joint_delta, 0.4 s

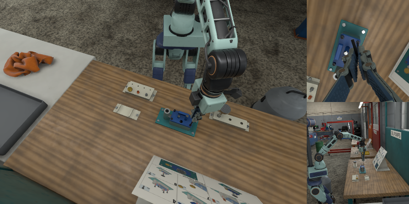R joints 9 42 19 73 -14 68 85, 625 19 148, 0 0 -100, 96 27 0, 4. Torso joints 367. Base. Camera 888 -139 681, -52 -1 -85, -4 100 1

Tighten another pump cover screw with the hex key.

R428494381499585489939496 B500500500
